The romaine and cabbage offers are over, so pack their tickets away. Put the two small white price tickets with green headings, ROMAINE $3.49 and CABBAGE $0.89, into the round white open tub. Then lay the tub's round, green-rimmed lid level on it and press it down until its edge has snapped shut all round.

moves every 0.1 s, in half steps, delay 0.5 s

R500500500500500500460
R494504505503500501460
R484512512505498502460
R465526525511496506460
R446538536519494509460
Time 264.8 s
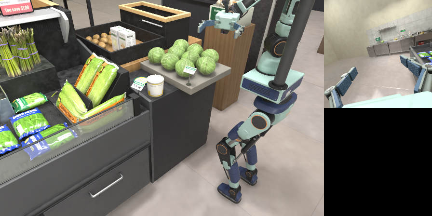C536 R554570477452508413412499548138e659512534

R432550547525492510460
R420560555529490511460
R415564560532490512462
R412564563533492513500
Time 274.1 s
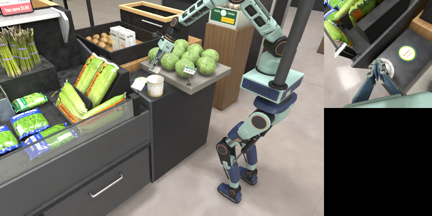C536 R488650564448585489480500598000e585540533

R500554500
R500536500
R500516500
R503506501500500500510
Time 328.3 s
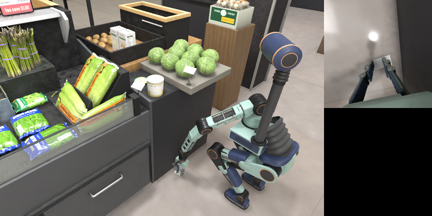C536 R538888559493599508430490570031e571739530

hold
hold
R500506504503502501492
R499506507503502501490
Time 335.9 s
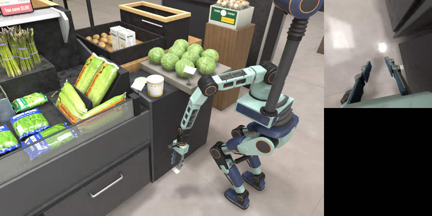C536 R527803511487598488434500575050e563651516

R500458500e500458500
R500458500e500458500
R500460500e500460500
R500460500e500460500
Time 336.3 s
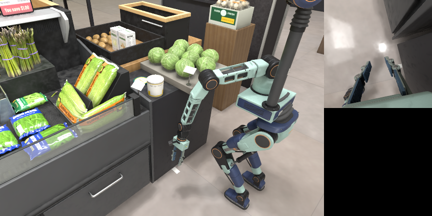C536 R527794511487598488434500575050e563642516

R500462500e500462500
R500468500e501468497
R500474500e501476497
R500482500e502484499
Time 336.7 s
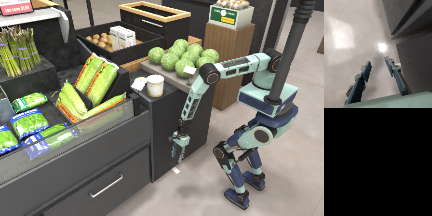C536 R527785511487598488434500575050e563633516

R500490500e502488499
R500496500e500496500
Re500496500
hold
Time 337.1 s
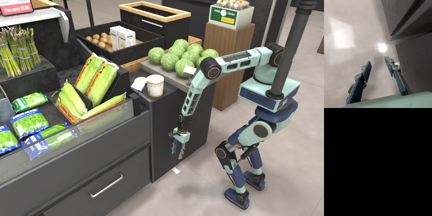C536 R527778511487598488434500575050e563626516

hold
R502484499500504500510
R504466503500508500500
R505438506500512500500
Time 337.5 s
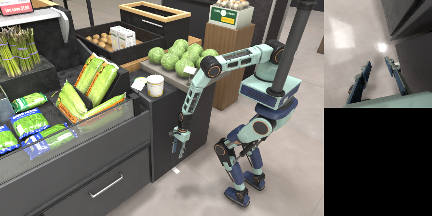C536 R527777512487598488434500575050e563624515

R512416507499518498500
R515394508499524498500
R518378509500528500500e504382593
R520372510500530500500e515382603
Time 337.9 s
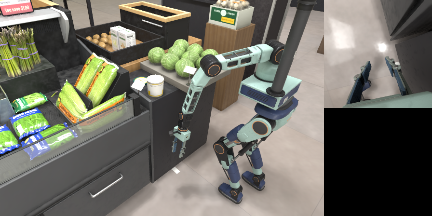C536 R527773512486598489436500577061e562620517

R519370513499530498500e529386572
R523372507499528498500e540388543
R521374508499528498500e548390533
R515374508500528500500e555396534
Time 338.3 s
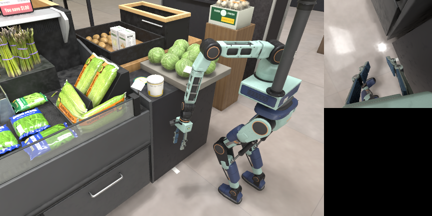C536 R530751513485598492450499587060e562597531

R506372508501528502500e563402535
R497374508500528504500
R489372505499528507500
R485370505500528509500
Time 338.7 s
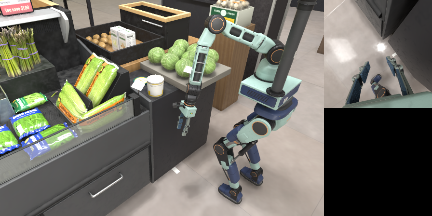C536 R533722515482598495471500596060e570572542

R481368507501528511500
R478372506499526512500
R477374507499526512540
R469386519500524509540
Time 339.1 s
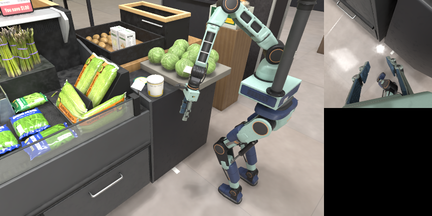C536 R533694517477597499491499600060e585551547

R461406534501520506540
R447430556500514504540
R437454574500510504540
R426476592499506503535
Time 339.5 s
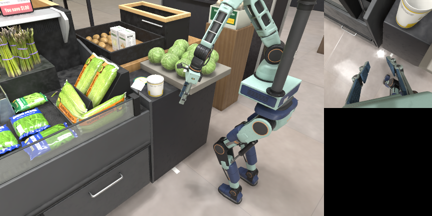C536 R529665518469595504512499599063e604536547

R420490603
R418494609
R421496605501500502500
R424498602
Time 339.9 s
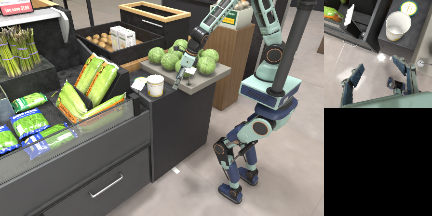C536 R519649529466594508523500597114e609534551

R427504598
R432512591
R438522589
R444534579
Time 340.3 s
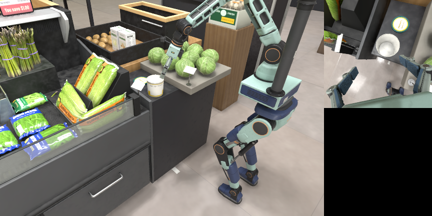C536 R501647552466594508523500597135e602543565

R448542573e462560518
R451546569
R451544569
R453544569
